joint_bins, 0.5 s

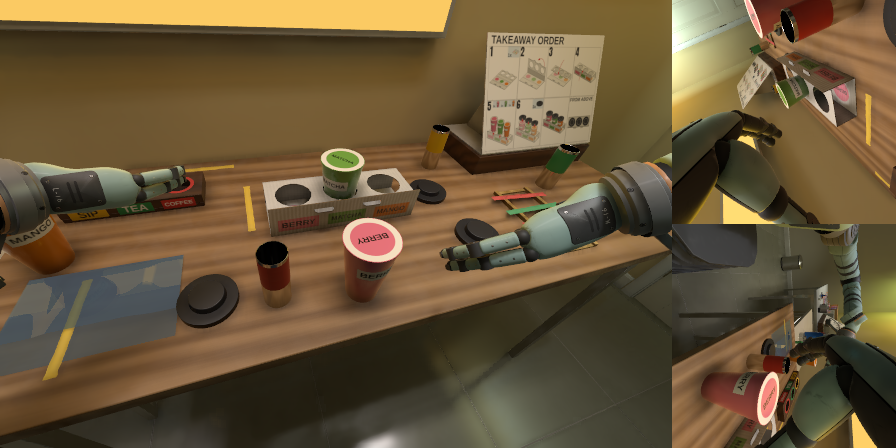R joints 106 134 -79 140 164 -59 -79, 353 -276 199, 59 13 -80, -17 98 3, 81, tips 13 -21 98, 18 99 99, 4 100 99. L joints 90 82 -63 129 59 -39 -6, 556 123 207, 91 -1 -42, 1 100 -1, 81, tips 13 15 101, 18 -93 102, 4 -93 104. Torso joints 164. Base. Head -17 31. Camera 199 -27 432, 68 -25 -69, -29 -96 7

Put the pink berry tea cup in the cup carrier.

195 115 53 133 126 130 71 255 128 128 128 128 128 128 128 128 128 129 129 128 129 129 128 128 254 128 128 128 128 128 128 128 128 128 127 128 128 128 128 128
